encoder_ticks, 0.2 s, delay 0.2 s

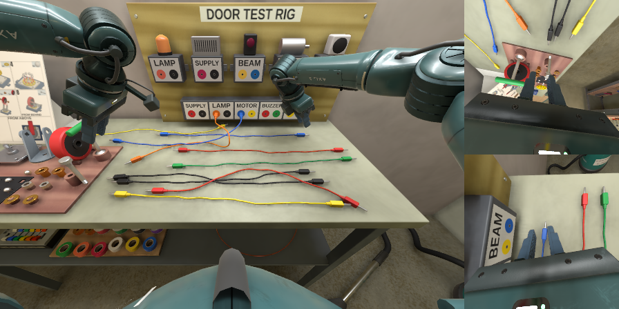R joints 112 16 -122 60 -92 93 -69, 622 -257 65, 16 -55 -82, -96 -28 0, 24. L joints 141 39 -128 107 -76 107 -40, 415 309 145, -1 57 -82, -100 0 1, 24. Torso joints 258. Base. Head 0 40. Camera 114 0 336, 77 0 -64, 0 -100 0
3319,2230,661,2725,1003,3101,1264,24,3649,2492,591,3264,1184,3265,1591,24,258,0,0,2048,2047,2503

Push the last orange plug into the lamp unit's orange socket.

3280,2223,653,2727,994,3083,1310,24,3649,2492,591,3265,1184,3265,1591,24,258,0,0,2048,2046,2502
